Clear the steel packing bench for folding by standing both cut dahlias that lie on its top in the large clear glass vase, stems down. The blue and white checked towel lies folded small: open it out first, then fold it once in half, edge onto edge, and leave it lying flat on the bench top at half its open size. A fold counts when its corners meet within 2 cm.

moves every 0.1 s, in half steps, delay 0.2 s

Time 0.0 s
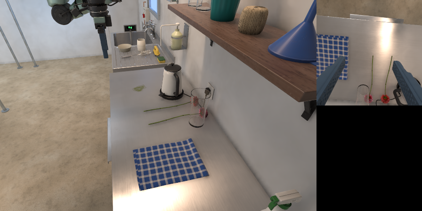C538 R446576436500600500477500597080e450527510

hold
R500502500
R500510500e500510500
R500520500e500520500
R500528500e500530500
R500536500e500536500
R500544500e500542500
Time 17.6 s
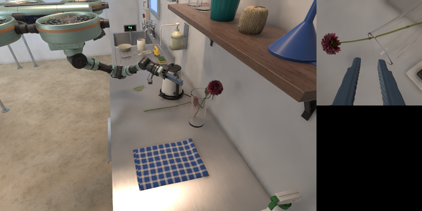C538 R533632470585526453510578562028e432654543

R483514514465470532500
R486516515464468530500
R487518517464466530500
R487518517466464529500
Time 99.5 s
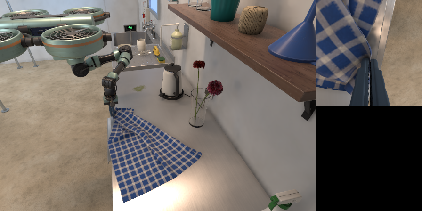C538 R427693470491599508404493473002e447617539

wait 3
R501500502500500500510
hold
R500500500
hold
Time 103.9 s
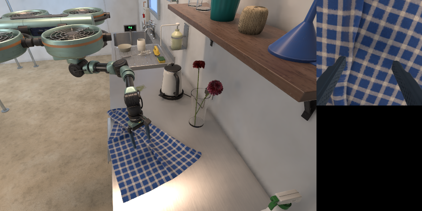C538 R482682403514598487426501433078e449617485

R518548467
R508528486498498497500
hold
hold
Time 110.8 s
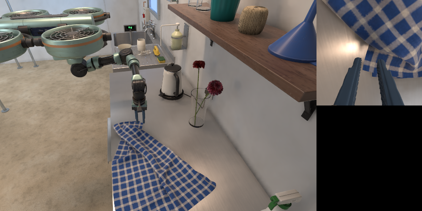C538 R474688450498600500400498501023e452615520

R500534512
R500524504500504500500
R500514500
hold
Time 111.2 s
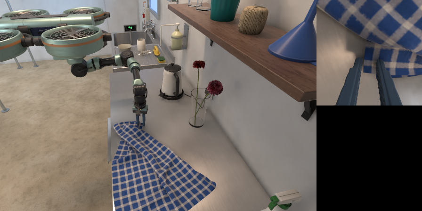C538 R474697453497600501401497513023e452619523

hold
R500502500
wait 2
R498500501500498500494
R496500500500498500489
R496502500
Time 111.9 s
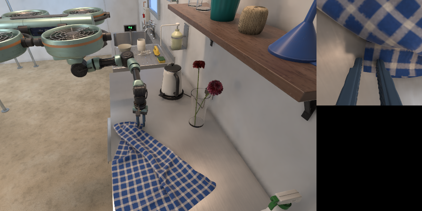C538 R474697454497600501401497514021e452620523

R496502500500500500494
R496502500500500500494
R496502500499500498495
R494502501
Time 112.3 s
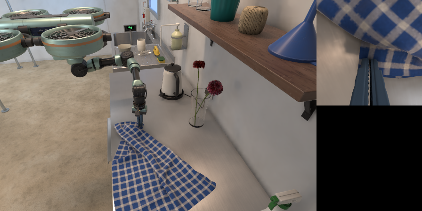C538 R473697454497600501401497513001e452620524

R494502501
hold
hold
hold
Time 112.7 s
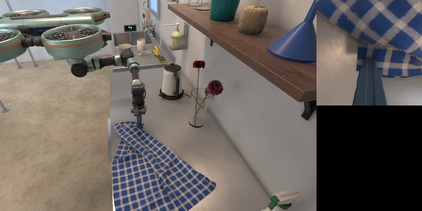C538 R472697454498600500401498513000e452620524

R499496498501500502510
R500492500501500502524
R510494497501500506500
R517498497500500512500
R512502498500500509500
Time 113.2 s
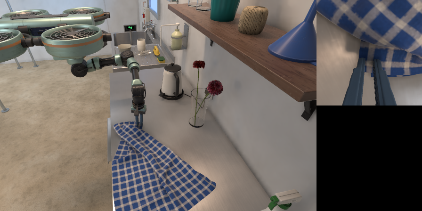C538 R472696454497600501401497513020e452619524

hold
R500506500
R500510500500500500500
R500508500
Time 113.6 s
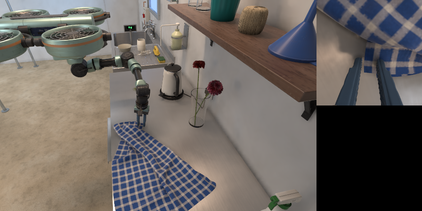C538 R474696453491600501401491513024e452621522

hold
hold
R500502500500500504500
R500502500501500506494
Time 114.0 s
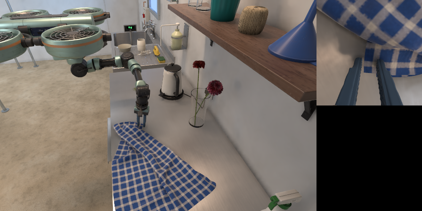C538 R474697453491600501401491513024e452622522

R498502501500500504500
R496502500501500502492
R492502502
R491502500500500500494
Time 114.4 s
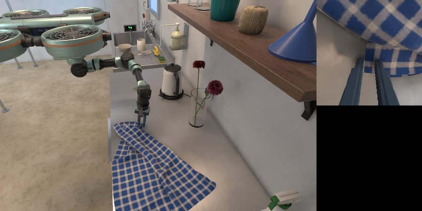C538 R474697453489599501402488513012e452622521

R492502502498500501494
R494500501500500500495
R494500501
R494500501501500502500
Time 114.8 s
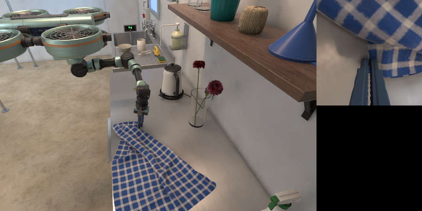C538 R473698454489599501402488513000e452622522

hold
hold
hold
R499492498
R501484497499500498521
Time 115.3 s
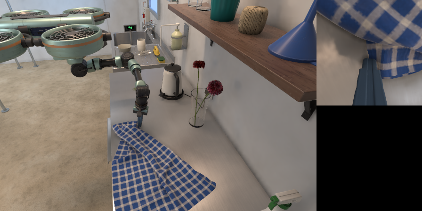C538 R472697454488599502402488513000e452622522

R506474499498500492500
R509466500499500487534
R511462499498500485500
R511466499498500485500
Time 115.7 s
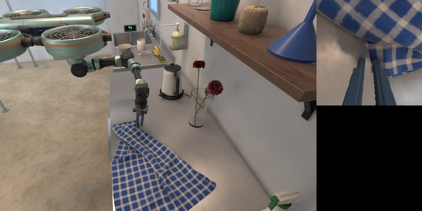C538 R472694454490600501401490513020e452620523

R507482500
R502494499
hold
hold
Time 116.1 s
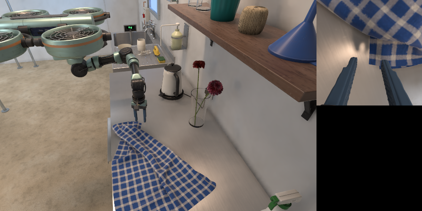C538 R474688454500600500401500513040e451615524

R498502501500490500500
R498502501500478500500
R499502503500466500500
R498502504498456501497
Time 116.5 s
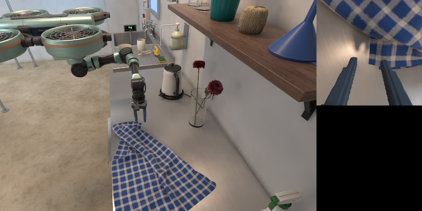C538 R474688453500600500400500508040e451615524

R496504505498444501500
R496504505500432500500
R496504505500424500500
R498504504500418500497
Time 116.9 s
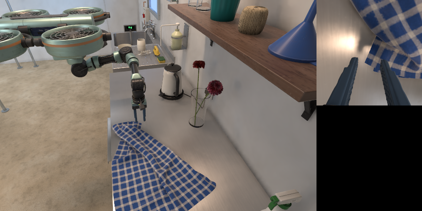C538 R473688454500600500404499471037e451614525

R496506505498416501500
R496506505498418501500
R496504505500424500500
R498504504500432500500
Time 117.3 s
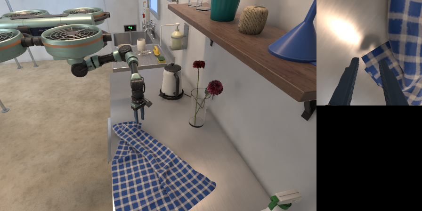C538 R472689455500600499439499421034e450612526

R497504502500444500500
R497506502500454500497
R499522503500470500497
R501536502498486501500
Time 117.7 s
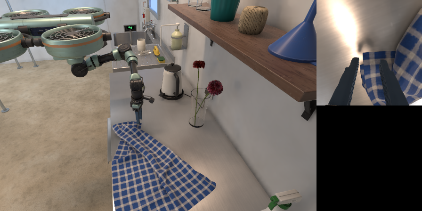C538 R472690456500600499482499402034e449610527

R500536500
R500526500
R499514498
hold
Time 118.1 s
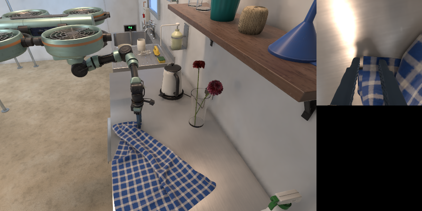C538 R472697456500600498492498400031e450613527

hold
R499504498503500501493
R499504494503500501485
R499504494
R498504492500500500492
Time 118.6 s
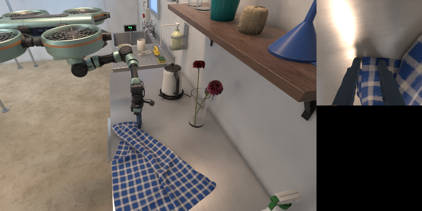C538 R472698456500600498492498400024e450613526

R500504491
R498504492500500500495
R498504492
R498504492
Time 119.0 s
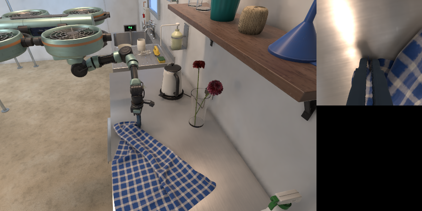C538 R471698454500600498493498400007e451613525

hold
hold
R500504500
hold
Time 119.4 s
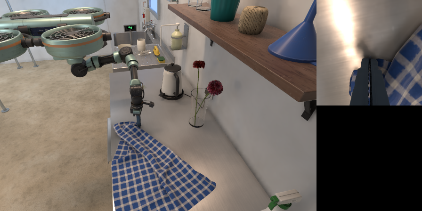C538 R471698453500600498493498400002e451614523

hold
R520480511507498496500
R542452525511494491500
R557434534515490489500
R563428542515488487500
R568428546517488486500
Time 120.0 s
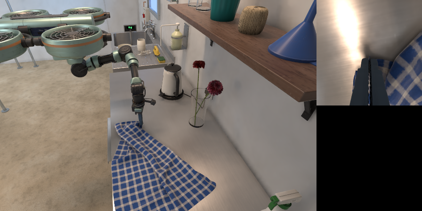C538 R476693455503600502495503400002e450610523

R569430553517488486500e494478497
R568436555517488486500e496490500
R570442562517486486500e498496501
R573454567517486486500e502502499
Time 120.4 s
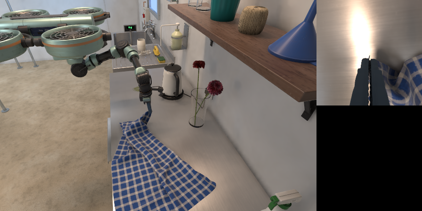C538 R490677465513598515505515401002e448603522

R573472571517488486500e502502496
R567490570518490487500e503504494
R561502562515490487500
R549512550512492489500
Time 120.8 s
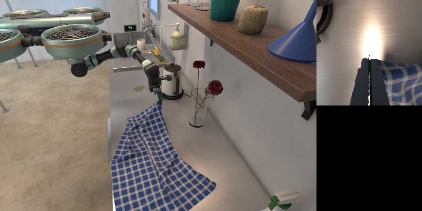C538 R506667480520594529517526405002e448603522

R539516540509494492500
R533514534508494493500
R528514532508494493500
R517508522
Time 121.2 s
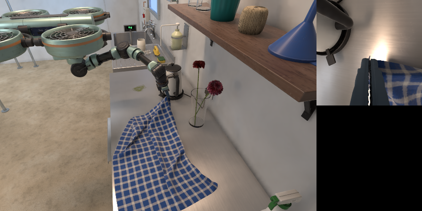C538 R517669491525589539525533409002e449605521

hold
hold
hold
hold
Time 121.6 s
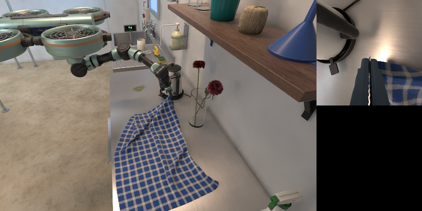C538 R521671496526587543528535411002e450607520

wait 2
R503474501
R505446504
R506424506
R505414509
R507410508
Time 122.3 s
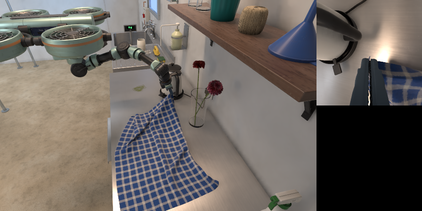C538 R522665496526587542528535411002e449604520

R507414505
R505424501e495486480
R504436502e499494482
R504450502e499498482
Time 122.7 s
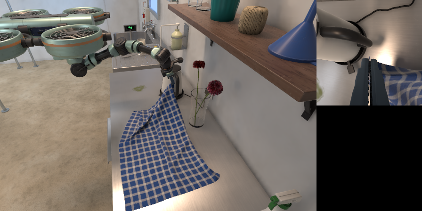C538 R523646498526587542528535411002e447597517

R504460502e500500484
R501478502
hold
hold
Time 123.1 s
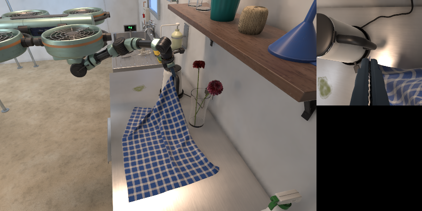C538 R524634498526587542528535411002e447596513

hold
hold
hold
hold
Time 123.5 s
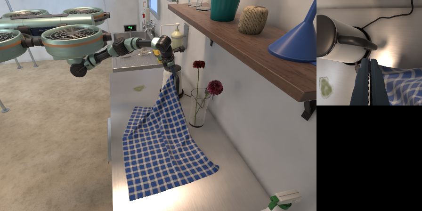C538 R524633498526587542528535411002e447596513

hold
hold
hold
hold
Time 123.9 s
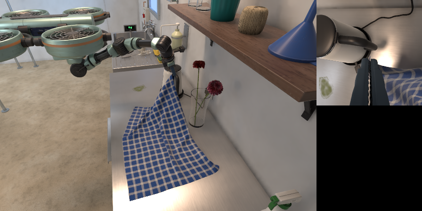C538 R524633498526587542528535411002e447596513

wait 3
R487528505502500499500
R474560510503500498500
R469580518
R471590519502500499500
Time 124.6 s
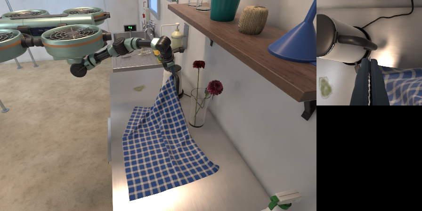C538 R523635499527586543528536411002e447596515

R477598520503500498500
R484600521503500498500
R491600521502500499500
R495598519502500499500
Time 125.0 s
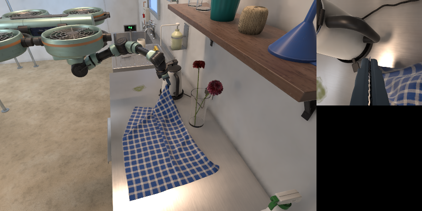C538 R517655503528585545529538412002e446602528

R497590515503500498500
R497580511503500498500
R498568508
R499556505502500499500
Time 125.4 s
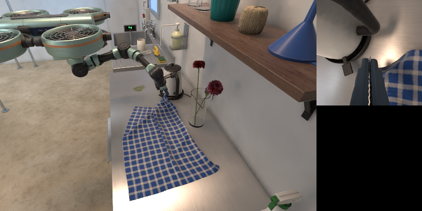C538 R515676507529583547529539413002e448611533

R499548503502500499500
R499544503502500499500
R501526502
R500508500
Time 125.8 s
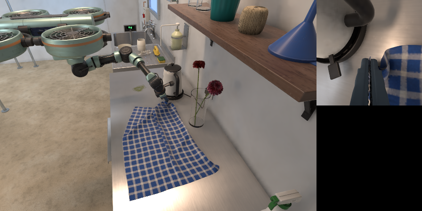C538 R515690508530582548530540413002e449617533

hold
hold
R498504504500500500510
R495508507500500500514
R494506510
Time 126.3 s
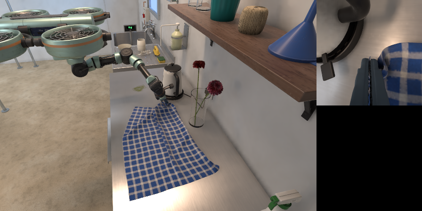C538 R515693509530582549530540414002e449619533

R494502513
R487498526
R480490534500500500514
R481458515
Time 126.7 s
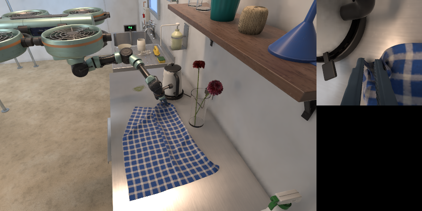C538 R514694511530582549530540414016e448619535

R483428487497504502509
R481430455491514508500
R478452434486524512506
R480468424483528514500
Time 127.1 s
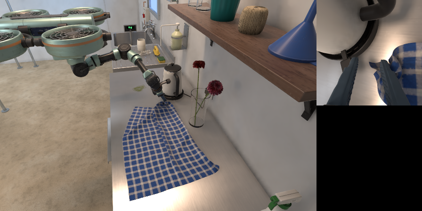C538 R510685513531583547528539413038e445613540

R480476421483528514506
R478478418483528514500
R478482413482530513506
R479488404482532513500
